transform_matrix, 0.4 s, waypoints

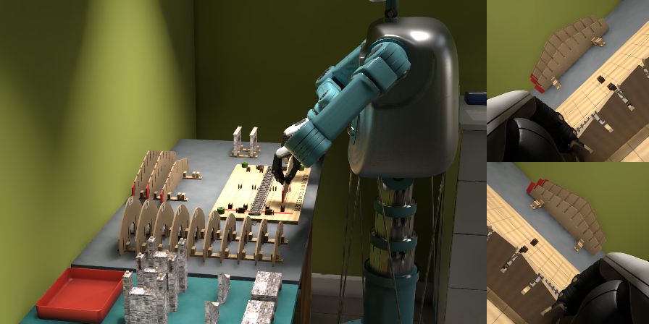R 333 -90 79, 7 0 -100, 100 4 7, 0, tips 15 39 124, 23 54 125, 7 54 125. L 328 113 74, 8 0 -100, -100 -3 -8, 0, tips 15 -39 124, 23 -54 125, 6 -54 126. Base. Camera 44 2187 817, 19 -93 -31, -98 -19 0
right matrix: -0.035 0.997 0.072 0.333 0.999 0.035 0.002 -0.090 -0.001 0.072 -0.997 0.079; gripper: 0.000; thumb: 0.015 0.039 0.124; index: 0.023 0.054 0.125; middle: 0.007 0.054 0.125
left matrix: 0.028 -0.997 0.078 0.328 -1.000 -0.027 0.005 0.113 -0.003 -0.078 -0.997 0.074; gripper: 0.000; thumb: 0.015 -0.039 0.124; index: 0.023 -0.054 0.125; middle: 0.006 -0.054 0.126
base: 0.000 0.000 0.000

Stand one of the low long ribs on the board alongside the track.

right matrix: -0.037 0.997 0.060 0.335 0.999 0.038 -0.003 -0.091 -0.005 0.060 -0.998 0.071; thumb: 0.016 0.048 0.121; index: 0.023 0.049 0.124; middle: 0.006 0.050 0.123
left matrix: 0.030 -0.997 0.069 0.328 -1.000 -0.029 0.005 0.112 -0.003 -0.069 -0.998 0.064; thumb: 0.016 -0.050 0.121; index: 0.023 -0.050 0.124; middle: 0.006 -0.049 0.123
base: -0.001 0.000 0.000
